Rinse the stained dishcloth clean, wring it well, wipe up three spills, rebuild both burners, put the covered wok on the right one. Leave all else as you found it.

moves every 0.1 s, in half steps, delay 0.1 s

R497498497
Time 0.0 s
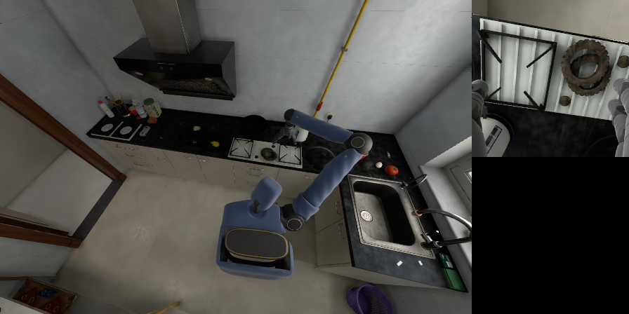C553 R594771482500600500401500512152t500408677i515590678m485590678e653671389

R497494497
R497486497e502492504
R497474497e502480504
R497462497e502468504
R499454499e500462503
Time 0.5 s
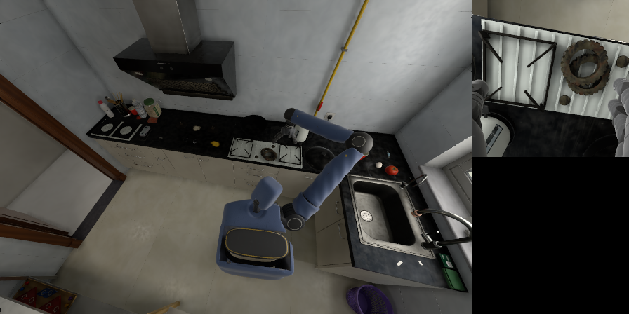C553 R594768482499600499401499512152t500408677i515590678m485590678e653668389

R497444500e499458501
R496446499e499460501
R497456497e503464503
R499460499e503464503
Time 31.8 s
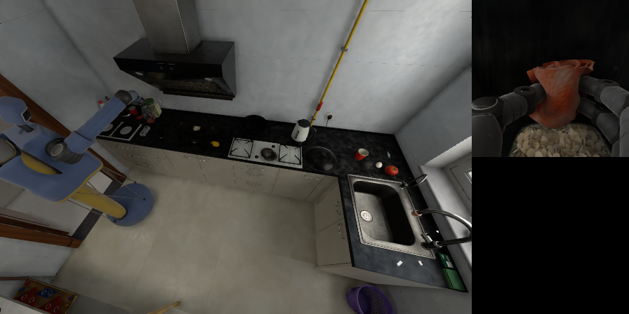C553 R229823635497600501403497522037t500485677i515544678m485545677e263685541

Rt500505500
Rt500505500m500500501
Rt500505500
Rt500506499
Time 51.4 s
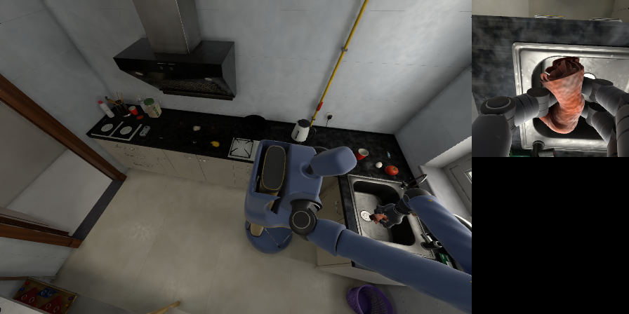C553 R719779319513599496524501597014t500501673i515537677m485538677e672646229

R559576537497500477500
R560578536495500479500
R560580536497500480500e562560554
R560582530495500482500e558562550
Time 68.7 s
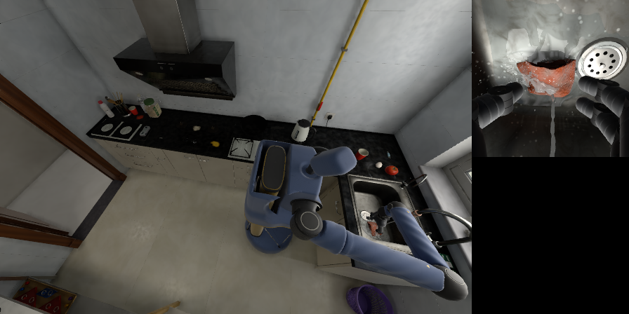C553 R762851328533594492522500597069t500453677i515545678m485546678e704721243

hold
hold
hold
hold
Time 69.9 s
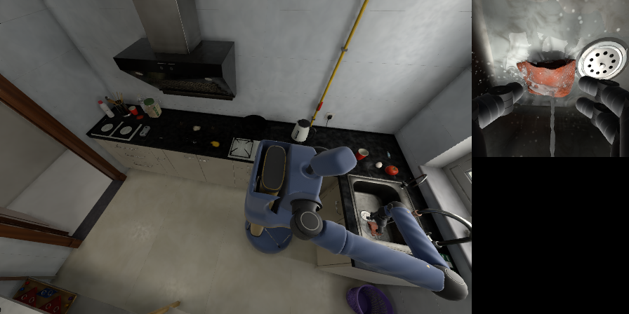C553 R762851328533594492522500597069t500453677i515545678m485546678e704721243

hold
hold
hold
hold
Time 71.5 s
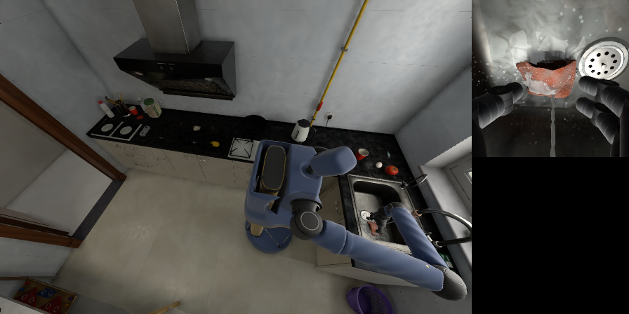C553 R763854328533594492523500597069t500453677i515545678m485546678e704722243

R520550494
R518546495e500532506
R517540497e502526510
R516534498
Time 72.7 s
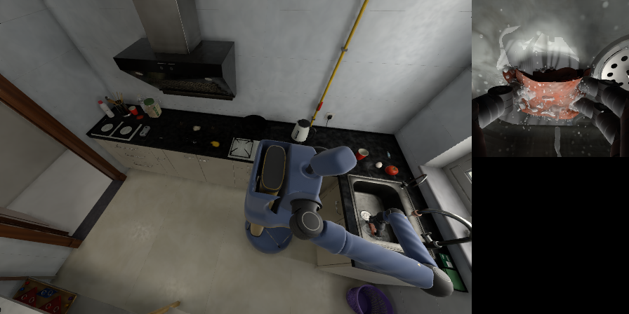C553 R770869326533594493522499598069t500453677i515545677m485546678e703733245

Rt500505500i500496501m500495500
Rt500505500i500495501m500495500
Rt500505500m500495500
Rt500505500i500495501m500495500
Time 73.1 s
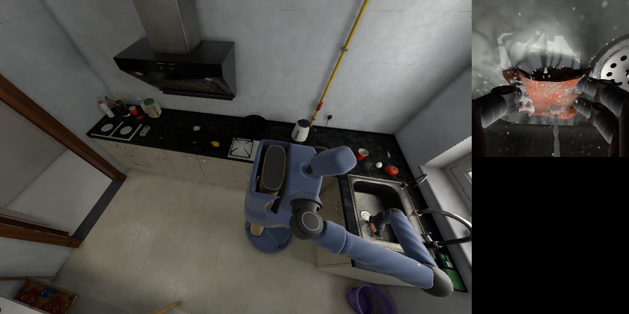C553 R770869326533594494522499597062t500458677i515543678m485542678e703733245

Rt500505500m500495500
Rt500505500m500494500
Rt500505500i500495501m500494500
Rt500506500m500494500
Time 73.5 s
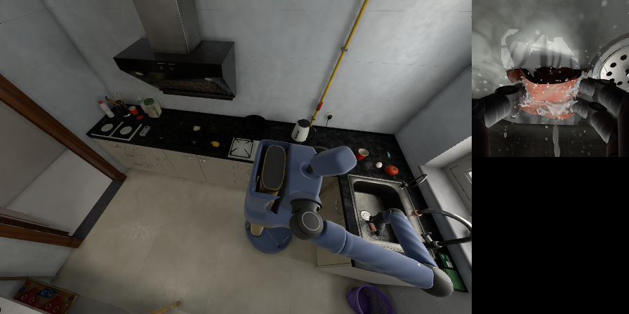C553 R770869326533594494522499597054t500463677i515541678m485538679e703733245

Rt500506500m500494500
Rt500506499i500495500m500494499
Rt500506499m500493499
Rt500506499i500500501
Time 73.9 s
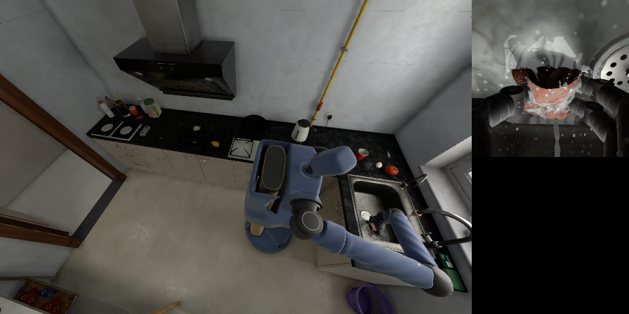C553 R770869326533594494523499597044t500469677i515538678m485533679e703733245

Rt500505500i500501501m500494500
Rt500505500m500494500
R497506500t500505500
Rt500506500m500493499
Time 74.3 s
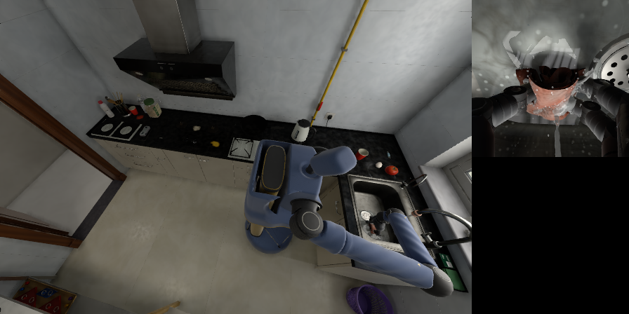C553 R770869326533594493523499597039t500473677i515538678m485530679e703733245

Rt500506500m500492499
Rt500506500m500497499
Rt500505498i500498500m500495498
Rt500515494i500489499m500487496
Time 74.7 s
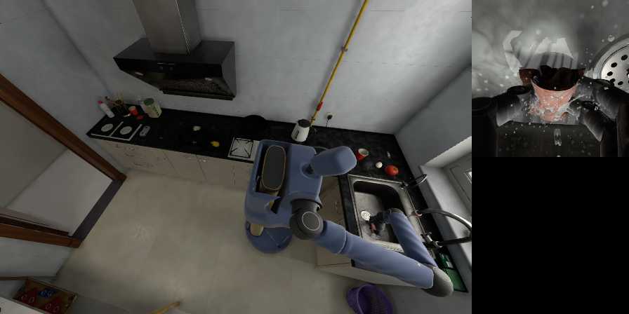C553 R770869326533594493522499597035t500476678i515538677m485529679e703733245

Rt500524489i500481496m500479493
Rt500525488i500479495m500477492
Rt500521490m500479493
Ri500485497m500479493
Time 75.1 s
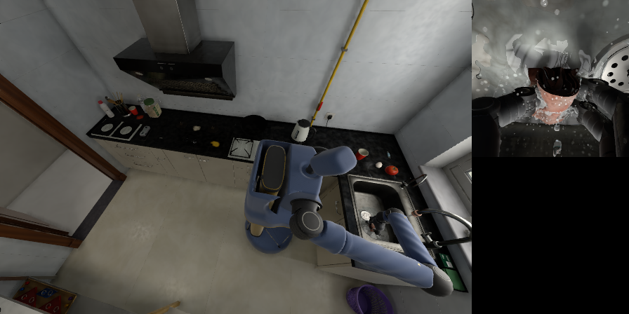C553 R770869326533594493522499597019t500485674i515530676m485525677e704733245

hold
hold
Rm500479493
hold
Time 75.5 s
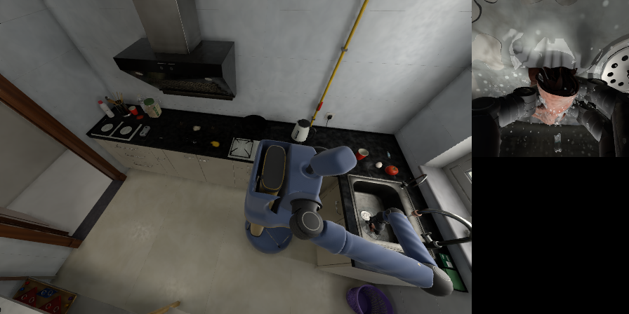C553 R770869326533594493522499597019t500486674i515529676m485525677e704733245

hold
Rt500510496i500491499m500487496
Rt500490501i500502501m500503499
Rt500474503i500511502m500515501
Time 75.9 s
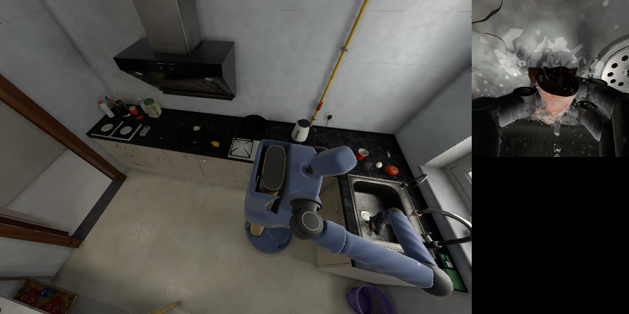C553 R770869326533594493522499597020t500484674i515529676m485525677e704733245

Rt500473502i500513502m500517501
Rt500477501i500514502m500517501
Rt500489500i500513502m500509500
Rt500499500i500512502m500502500
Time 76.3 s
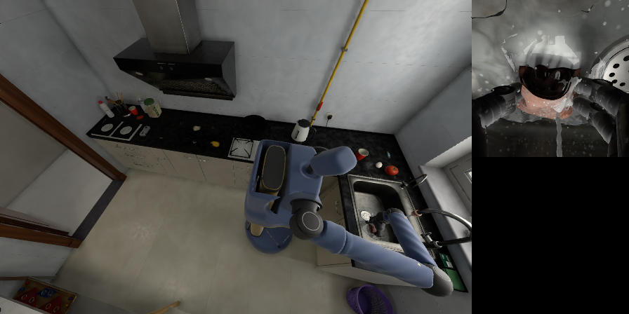C553 R770869326533594493522499597062t500455677i515537677m485542678e704733245

Rt500501500i500506502
Rt500505499i500498501m500496499
Rt500508499i500493500m500493499
Rt500510499i500492500m500492499
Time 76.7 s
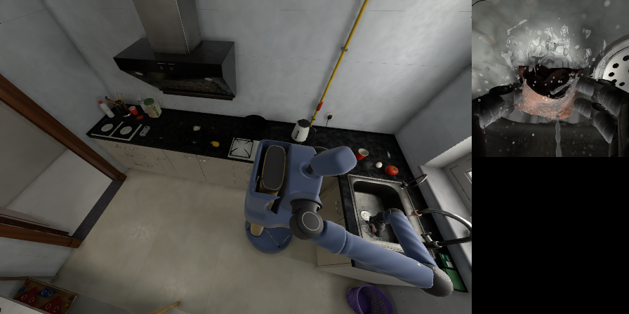C553 R770869326533594493522499597061t500457676i515539677m485542678e704733245

Rt500506499
Rt500503500m500496500
Ri500496501
Rt500500501i500497501m500499500
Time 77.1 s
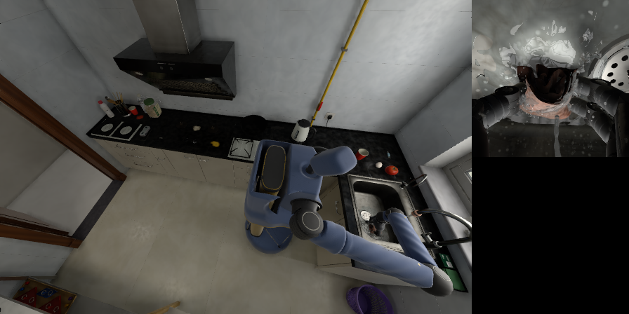C553 R770869326533594493523499597048t500463675i515534677m485535677e704733245

hold
hold
hold
Rt500506499i500494500m500495500
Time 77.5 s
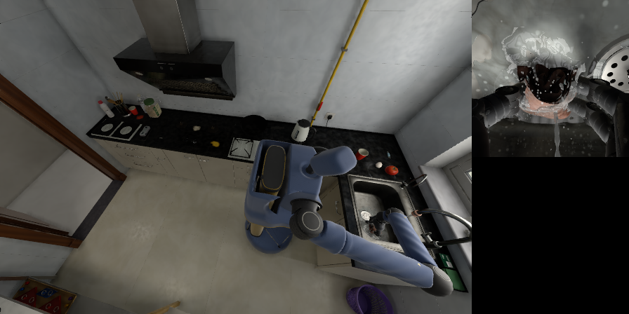C553 R770869326533594493523499597048t500463676i515533677m485535677e704733245

Rt500515496i500487498m500489498
Rt500524492i500480495m500481495
Rt500523492i500479495m500481495
Rt500518494i500482496m500484496
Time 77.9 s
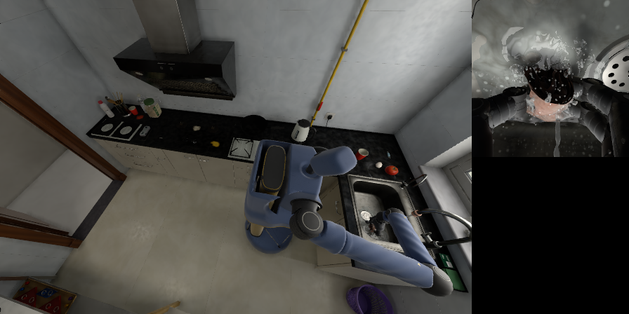C553 R770869326533594493523499597023t500477672i515522675m485524675e704733245

Rt500516495i500484496m500486496
Rt500516495i500484496m500486496
Rt500517494i500484495m500486496
Ri500483495m500485496
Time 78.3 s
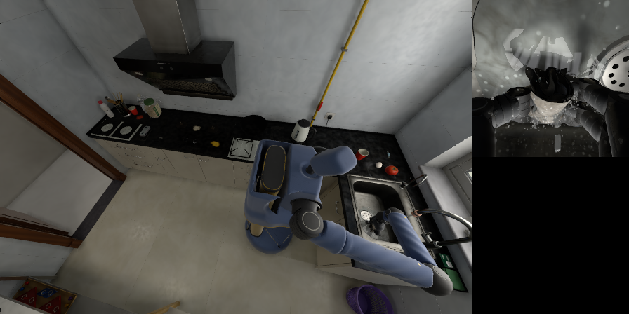C553 R770869326533594493523500597018t500479673i515519676m485521676e704733246

Rt500518493
Ri500483495m500485495
Rt500517493i500484495m500486495
Rt500506497i500495498m500497498
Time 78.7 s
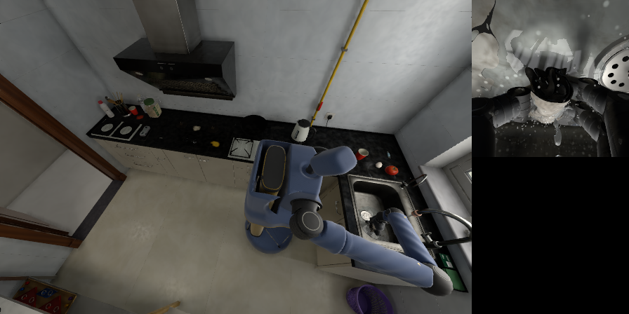C553 R770869326533594493523500597018t500479674i515519676m485520676e704733246

Rt500486502i500515501m500515501
Rt500475503i500527502m500525502
Rt500474502i500528502m500526501
Rt500480501i500527502
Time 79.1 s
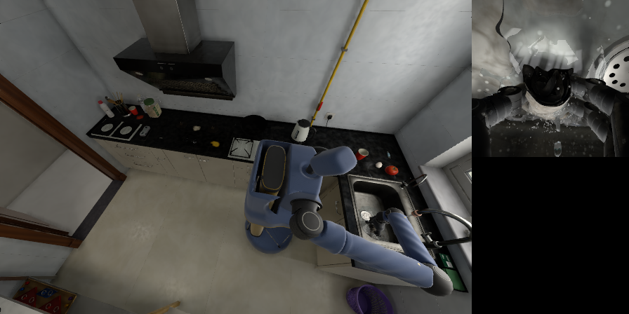C553 R770869326533594492523500597050t500461676i515531676m485537678e704733246

Rt500493500i500522501m500506500
Rt500500501i500518501
Rt500503500i500513501
Ri500509502m500499500
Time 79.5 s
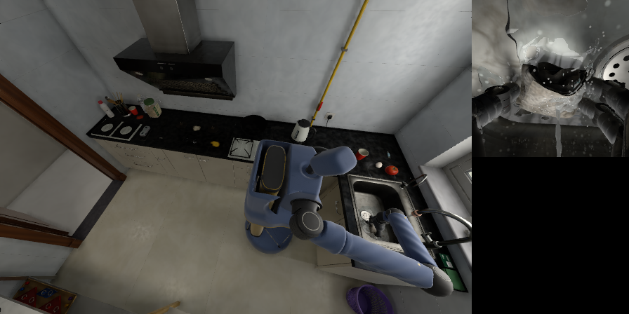C553 R770869326533594493523499597077t500450677i515551677m485548678e704733245

Ri500506502
Ri500503502
Ri500502502
Ri500501501
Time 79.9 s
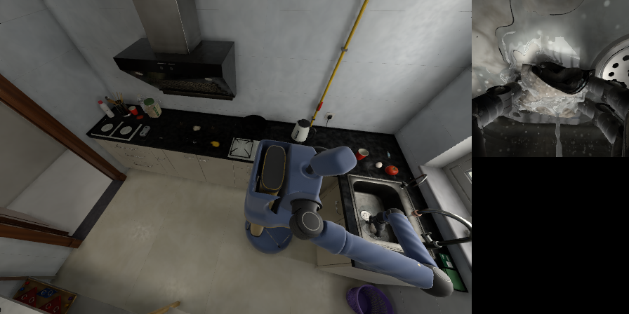C553 R770869326533594493522499597076t500452677i515553678m485547678e703733245

Ri500500501
Ri500499501
Ri500498501
Ri500497501
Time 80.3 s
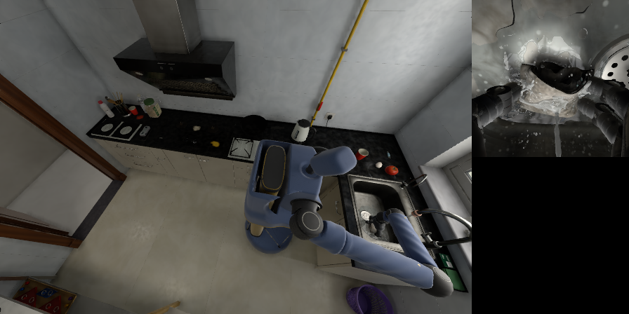C553 R770869326533594494522499597075t500452676i515552678m485547678e703733245

Ri500496501
Ri500496501
Ri500495501
Ri500494501
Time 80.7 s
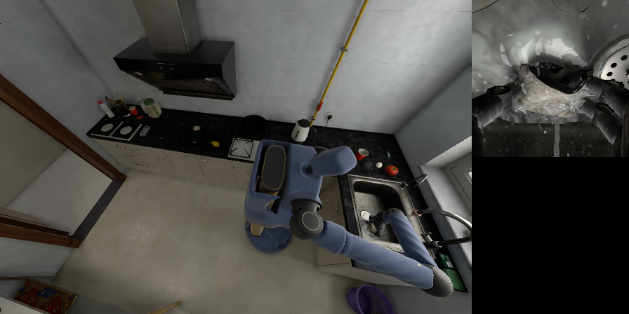C553 R770869326533594494522499597075t500452676i515551678m485547678e703733245

Ri500494501
Ri500493500
Ri500493500
Ri500493500
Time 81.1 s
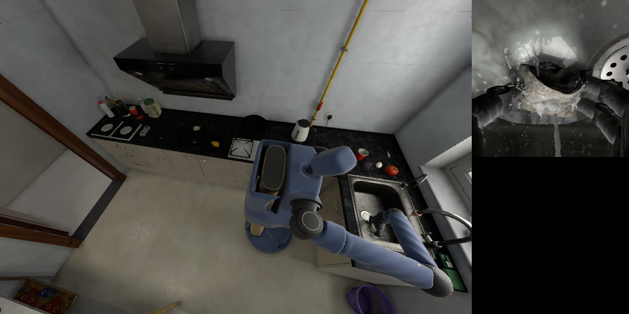C553 R770869326533594494523498597073t500452676i515549678m485547678e703733245

hold
hold
Ri500494500
hold
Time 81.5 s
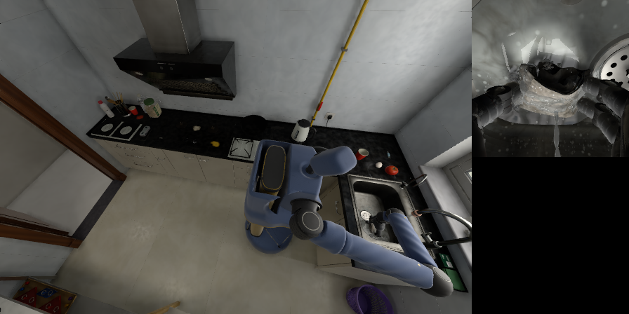C553 R770869326533594494523499597073t500452676i515547678m485547678e703733245

hold
hold
Ri500496501
hold
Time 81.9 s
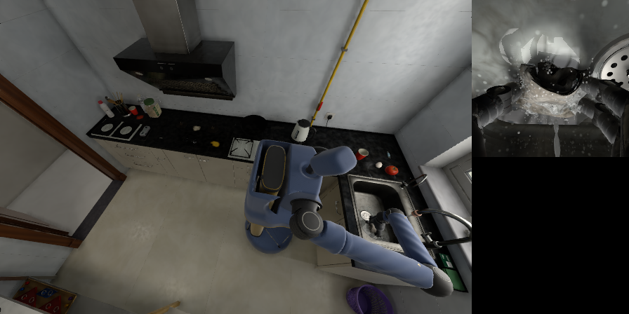C553 R770869326533594494523499597072t500452676i515546678m485547678e703733245

hold
hold
hold
Ri500497501
